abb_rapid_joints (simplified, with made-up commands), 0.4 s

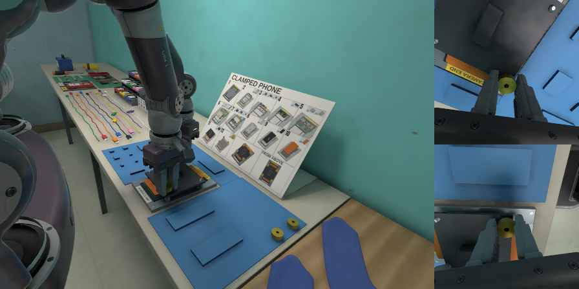R joints -31 20 35 102 0 23 -71, 355 -9 52, 0 0 -100, -98 -21 0, 26. L joints -13 31 27 90 0 32 32, 461 98 52, 0 0 -100, -32 95 0, 26. Torso joints 677. Base. Camera 137 -439 421, 58 67 -46, 78 -62 8
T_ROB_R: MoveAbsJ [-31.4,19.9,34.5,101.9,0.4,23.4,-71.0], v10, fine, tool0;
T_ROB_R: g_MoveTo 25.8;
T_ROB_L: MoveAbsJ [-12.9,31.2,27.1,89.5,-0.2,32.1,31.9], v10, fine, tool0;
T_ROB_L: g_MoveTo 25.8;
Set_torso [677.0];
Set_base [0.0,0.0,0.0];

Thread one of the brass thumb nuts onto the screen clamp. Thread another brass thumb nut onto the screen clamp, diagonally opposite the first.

T_ROB_R: MoveAbsJ [-31.3,20.8,35.0,101.5,0.3,22.5,-64.3], v20, fine, tool0;
T_ROB_R: g_MoveTo 0.3;
T_ROB_L: MoveAbsJ [-13.0,32.0,27.5,89.2,-0.1,31.3,25.2], v20, fine, tool0;
T_ROB_L: g_MoveTo 0.0;
Set_base [-0.1,0.2,0.0];
